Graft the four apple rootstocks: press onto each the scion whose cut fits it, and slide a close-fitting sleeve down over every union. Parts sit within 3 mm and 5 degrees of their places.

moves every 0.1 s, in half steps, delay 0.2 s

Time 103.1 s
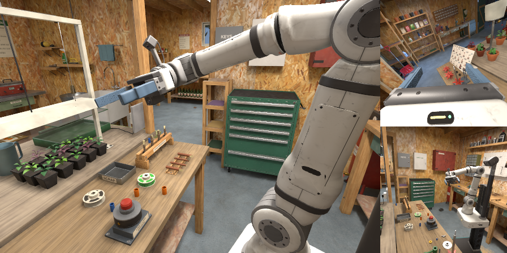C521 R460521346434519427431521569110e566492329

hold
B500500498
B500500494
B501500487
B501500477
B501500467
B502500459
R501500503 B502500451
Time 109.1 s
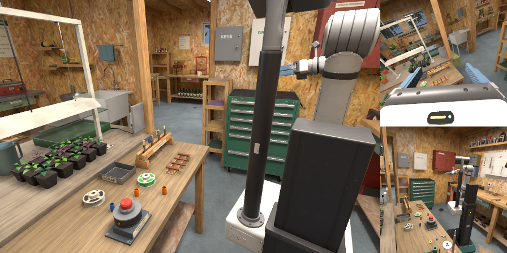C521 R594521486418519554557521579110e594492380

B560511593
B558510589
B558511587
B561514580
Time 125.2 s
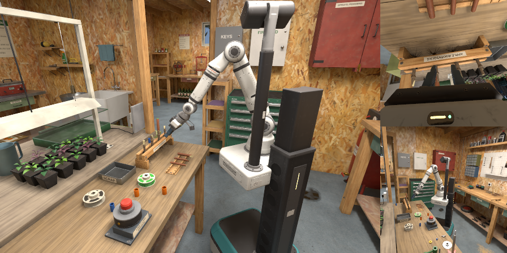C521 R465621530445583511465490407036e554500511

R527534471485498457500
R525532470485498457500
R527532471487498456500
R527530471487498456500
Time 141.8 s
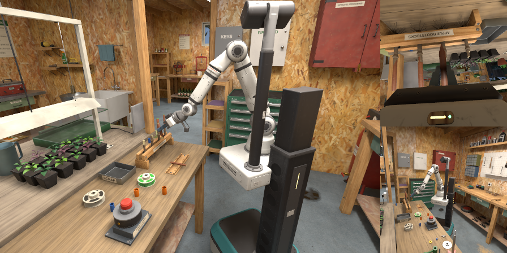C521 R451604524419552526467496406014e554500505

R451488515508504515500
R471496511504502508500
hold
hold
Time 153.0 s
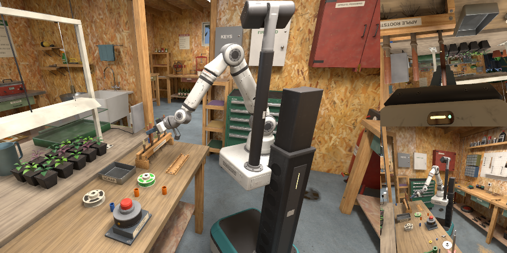C521 R438600504414541530466498406011e546505495

R475496511502502507500
hold
hold
hold
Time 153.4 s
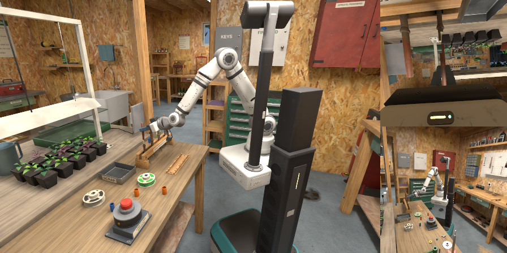C521 R432598507413534535463499407011e542508495

hold
R500500500
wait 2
R500502500
R501506498
R501510496
R501512496
R501512498
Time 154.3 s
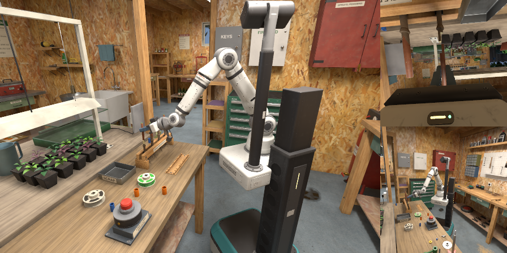C521 R432599506413535534463499407011e541508494

R500512500
R499512502
R501510503
R501510503
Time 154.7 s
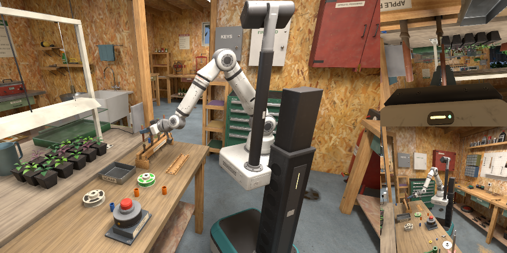C521 R432602506413535534463499407011e539509494

R501510503
R500512500
R500512500
R500512500
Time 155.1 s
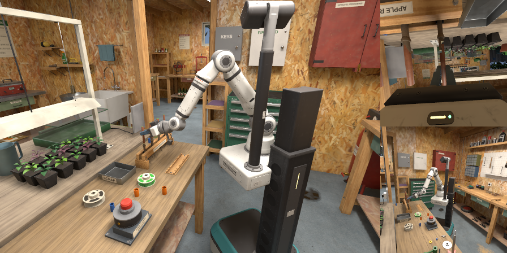C521 R432604506413535534463499407011e538510494

R500514500499500497500
R500518500
R500522500
hold
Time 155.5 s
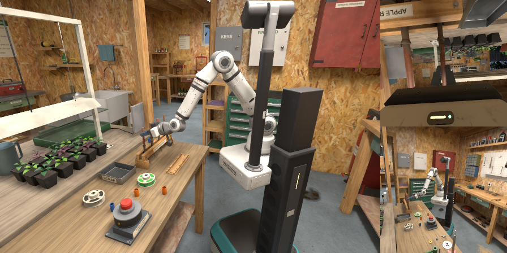C521 R432605506412534535463499407011e537511494

R498522499
hold
hold
R498514499
R500506500
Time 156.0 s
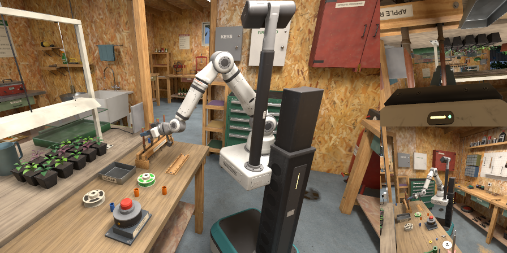C521 R432605506412533535463499407011e537511494

R500502500499500497500
R500496500
hold
hold
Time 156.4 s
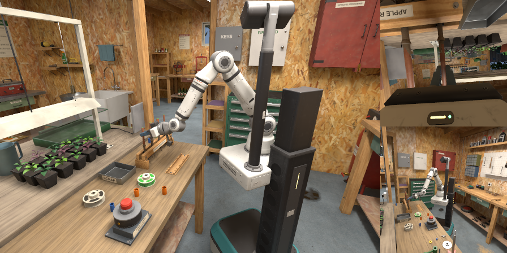C521 R432605506413534535463499407011e537511494

hold
R502498501501500503534
R502500501
hold
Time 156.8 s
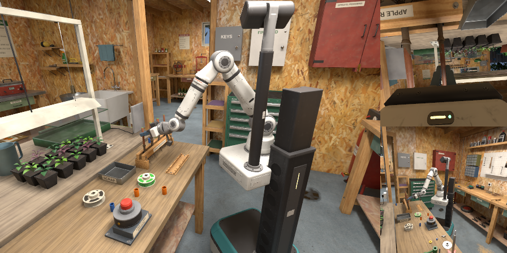C521 R432605507413535535463499407013e537511494

hold
hold
hold
hold
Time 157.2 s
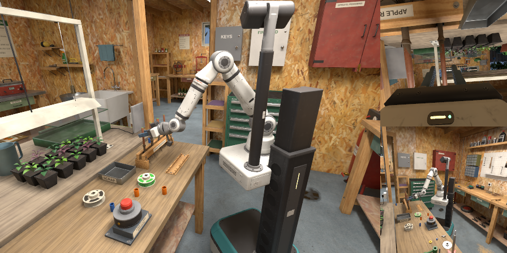C521 R432605507413534535463499407045e537511494

hold
R520498492499500497500
R542500480495500496500
R556508464480504489500
R558522452464510482500
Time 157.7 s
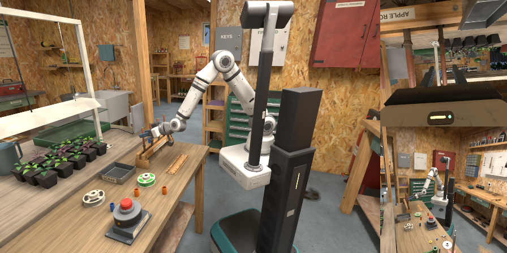C521 R436606505413536534463498407045e540509493

R549534447451516477500
R541540448442520477500
R532540449438524477500
R532538449438524477500
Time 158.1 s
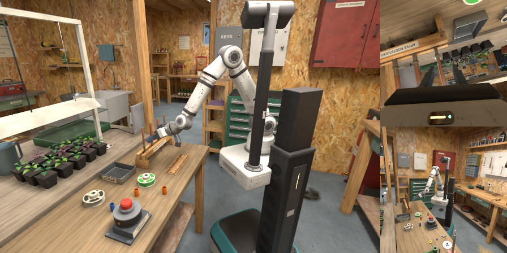C521 R447612494423558527451474417045e547505491

R530536447437524479500
R530534449439526480500
R530534449439526480500
R530532449439526480500
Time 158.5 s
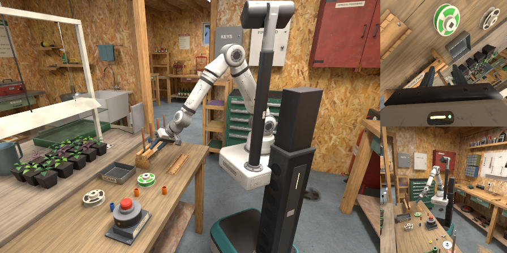C521 R453620483437577508432450446045e548504491

R532532449439526480500
R530530449439526480500
R530528449439528480500
R528528448441530480500
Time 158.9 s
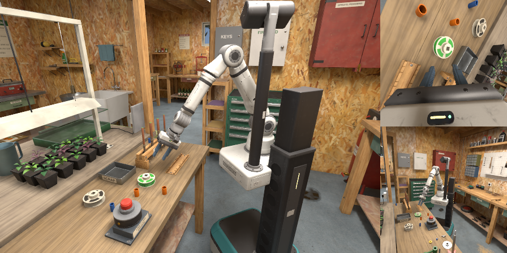C521 R460626471448584482417446485045e546505493

R528528448441530480500
R528526448441530480500
R528526448443532481500
R529526446443534481500
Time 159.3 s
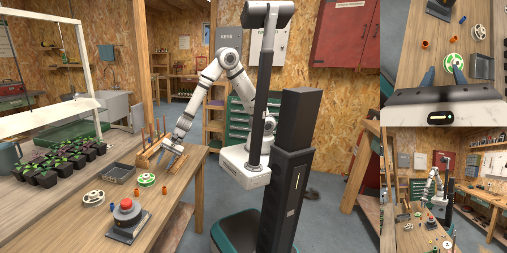C521 R465632460453577457412460526045e541508493

R527526446445534482500
R525524449448534485500
R520520460460528489500
R514516471473520493500
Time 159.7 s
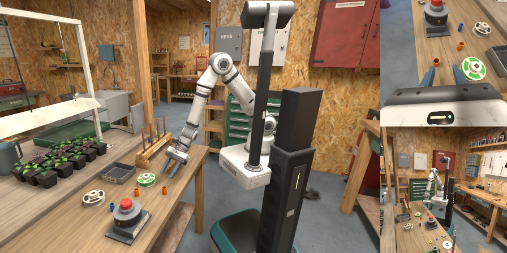C521 R471637449449562441420489558045e533515490

R507508485487510496500
hold
hold
hold
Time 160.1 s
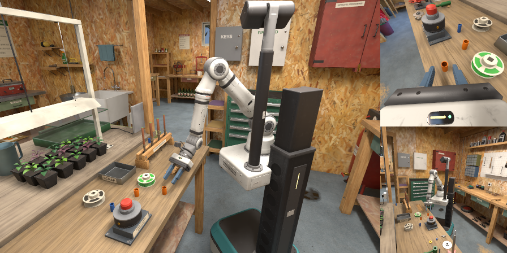C521 R472640445445556438425500566045e530518487

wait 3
R492516491
R484532484498500499495
R478542478
R476540477500500500492
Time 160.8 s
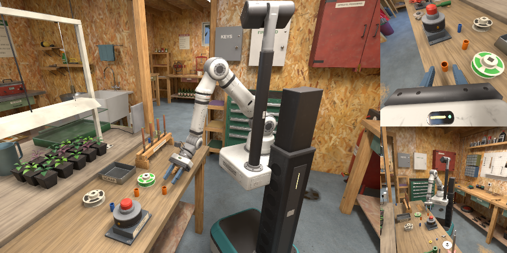C521 R471642444445556438425500566045e527521485

R478532478
R483524482
R491514490
hold
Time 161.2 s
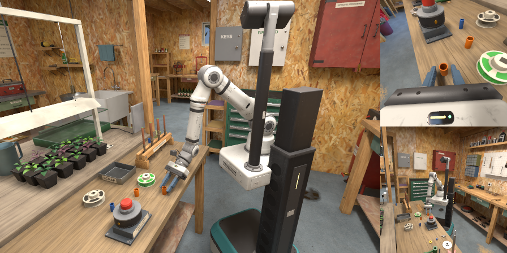C521 R467650439446556438425501566037e522528481

hold
R502498501500500500464
hold
hold
R500500500
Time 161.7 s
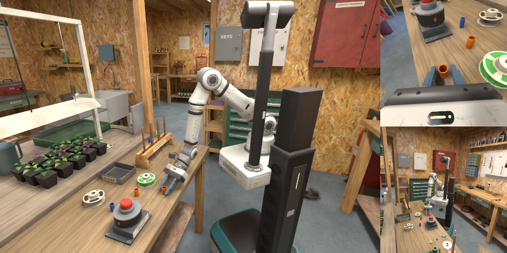C521 R466651438445556438425500566036e522528481

hold
hold
hold
hold
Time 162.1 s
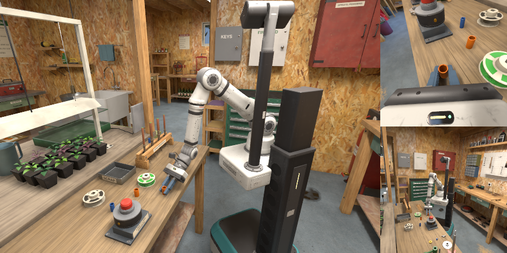C521 R466651438445556438425500566021e522528481

R499476502499500502500
R496448505499502502500
R494428525497508495500
R488422549496514486500
R482428572499518478500
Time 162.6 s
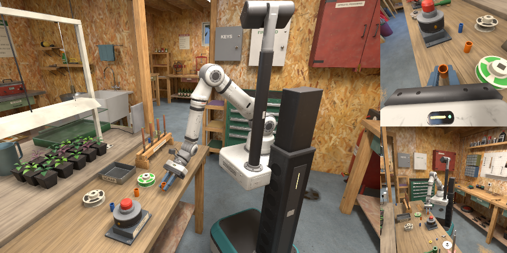C521 R465641440444556439427502568021e527521484

R481438582503524473500
R477446587506528475500
R476448589510532478500
R476448589512534483500
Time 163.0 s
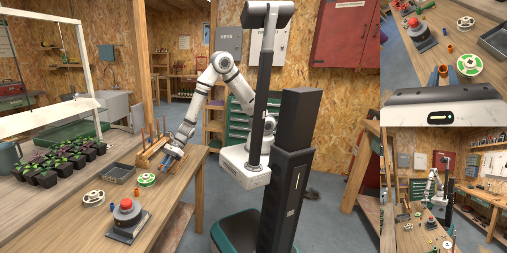C521 R461628457446566448440513579021e540509494

R478446585513536487500
R478448583511538493500
R479450582511538497500
R480452580513538500500
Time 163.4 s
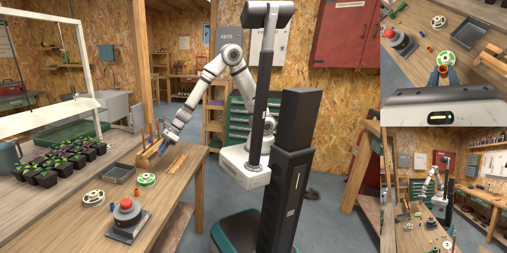C521 R457616476442575468464511593021e551502499

R478450577511538504500
R480452573511536506500
R482454574509536510500
R480452571508536513500
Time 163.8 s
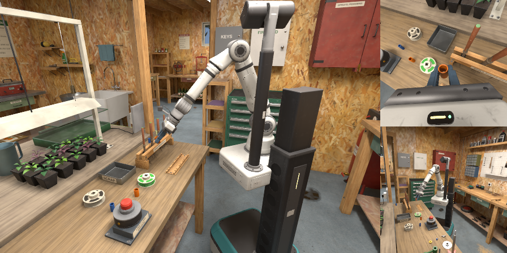C521 R453606493435575491490503599021e558498501

R481452570507536517500
R479450569506534521500
R479452569505532523500
R471460575503532522500
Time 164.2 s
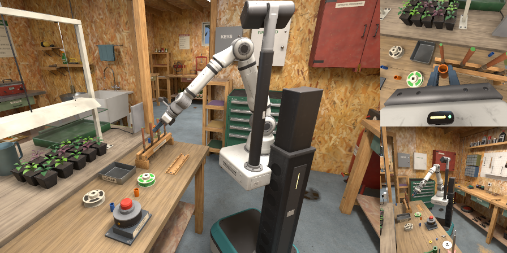C521 R449596508427568513516499599021e562497502

R462468576502528520500
R461484565502518513500
R468496546502510507500
R480500523
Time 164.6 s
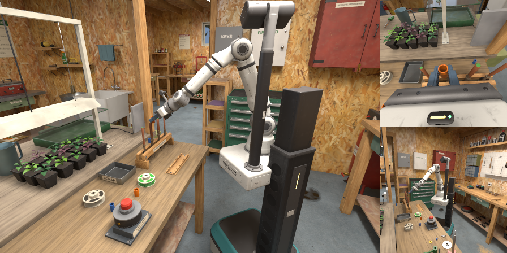C521 R442589523423557529535500594021e559498504

hold
hold
hold
hold
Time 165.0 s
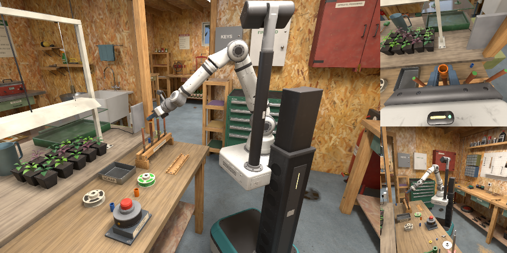C521 R439589526423556530537500593021e557499505

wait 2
R498506499
R496510499
R498514499498500499500
R500514500
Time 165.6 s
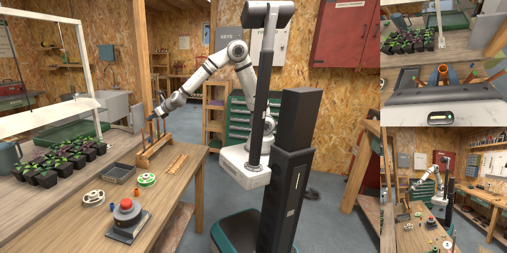C521 R439591526423556530537500593021e556499505

R500514500
R500512500
hold
hold
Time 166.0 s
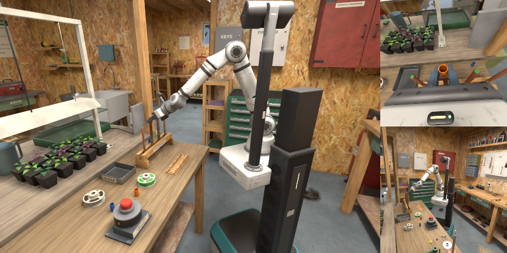C521 R439594526423557530537501593021e554500505

R500500500
hold
R500502500
R500512500
R500524500
R500538500
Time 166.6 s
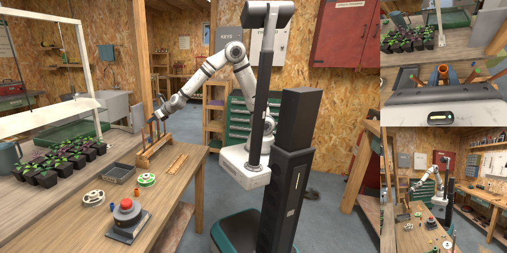C521 R439594526423557530537501593021e553501505

R501546498
R501552498
R501554498
R501550498
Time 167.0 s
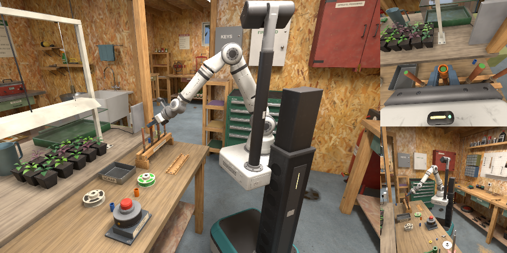C521 R439603526423557530537501593021e547504505

R503546499
R503540499
R503536499
R501526498
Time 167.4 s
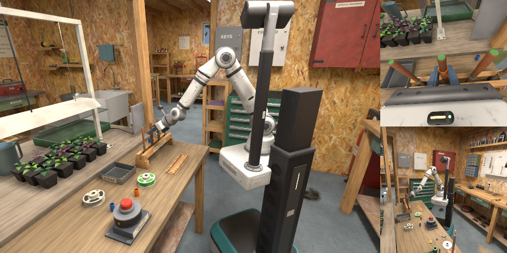C521 R439613526423557530537501593021e540508505

R501520498
R503514499
R503512499
R501508498
